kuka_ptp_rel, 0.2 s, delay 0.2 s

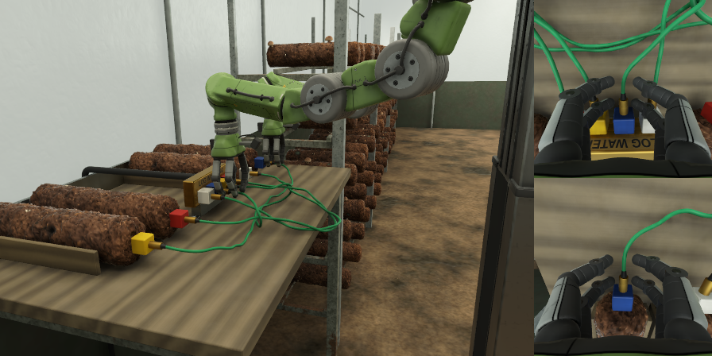R joints 16 24 16 63 131 132 21, 564 -345 55, -3 -1 -100, -7 100 0, 26, tips 18 -21 146, 18 21 146, -18 20 146, -18 -21 146. L joints -20 19 40 38 137 125 63, 563 20 67, -6 1 -100, 6 100 0, 25, tips 18 21 147, 18 -20 146, -18 -20 147, -18 21 147. Torso joints 796. Base. Camera 126 979 400, 32 -91 -28, -94 -33 -3

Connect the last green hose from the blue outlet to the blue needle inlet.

R: PTP_REL {A1 0.06, A2 -0.38, A3 0.57, A4 0.32, A5 -0.55, A6 0.84, A7 -0.62}
R: GRIP(22.3)
L: PTP_REL {A1 -0.07, A2 -1.28, A3 1.85, A4 0.51, A5 -1.04, A6 1.69, A7 -0.95}
L: GRIP(22.2)
